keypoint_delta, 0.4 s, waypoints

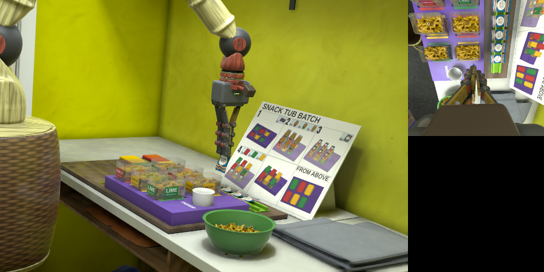R 90 354 1761, 1 100 1, 82 -1 58, 1. Base. Camera 1314, 2 18 98, 100 -9 0

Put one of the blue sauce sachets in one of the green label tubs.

R383501474500499501493500495 B500500500
